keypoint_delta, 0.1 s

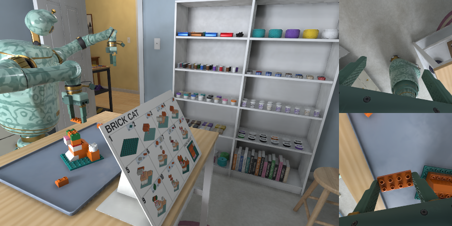R -402 348 871, 1 100 0, 89 -1 -45, 63. L -416 187 1585, -1 100 0, 42 1 -91, 110. Base. Camera 462, 1 34 94, 100 -2 0

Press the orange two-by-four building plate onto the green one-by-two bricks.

R515480453513501502484501494 L500500500 B500500500
